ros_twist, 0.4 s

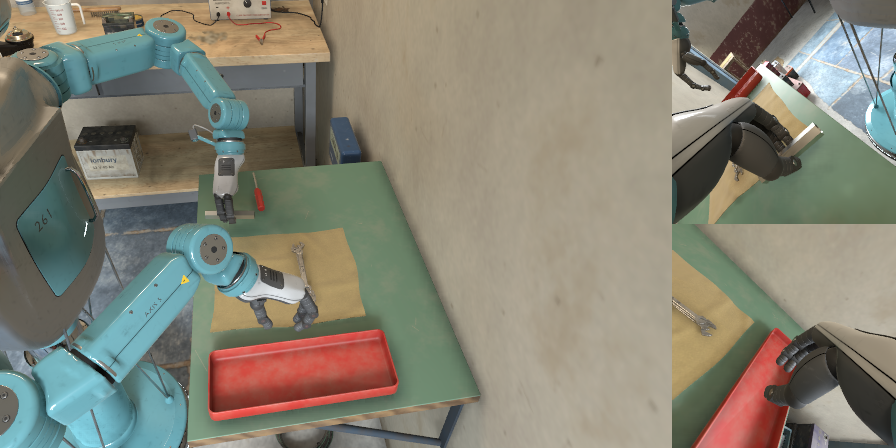R 553 -193 123, 0 -1 -100, 99 12 0, 33, tips 15 23 124, 21 71 125, 4 71 125. L 406 163 48, 0 0 -100, -5 100 0, 16, tips 15 -29 124, 21 -60 125, 4 -60 126. Base. Camera 606 -689 788, 4 74 -67, 100 -3 3

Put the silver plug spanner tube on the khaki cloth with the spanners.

right_twist: {linear: {x: 0.000, y: 0.000, z: 0.000}, angular: {x: 0.00, y: 0.00, z: 0.00}}
right_gripper: {position: 0.033}
right_thumb: {thumb_x: 0.000, thumb_y: 0.000, thumb_z: 0.000}
right_index: {index_x: 0.000, index_y: 0.000, index_z: 0.000}
right_middle: {middle_x: 0.000, middle_y: 0.000, middle_z: 0.000}
left_twist: {linear: {x: 0.001, y: -0.002, z: 0.013}, angular: {x: 0.00, y: 0.00, z: 0.01}}
left_gripper: {position: 0.001}
left_thumb: {thumb_x: 0.000, thumb_y: 0.000, thumb_z: 0.000}
left_index: {index_x: 0.000, index_y: 0.000, index_z: 0.000}
left_middle: {middle_x: 0.000, middle_y: 0.000, middle_z: 0.000}
cmd_vel: {linear: {x: 0.000, y: 0.000}, angular: {z: 0.000}}
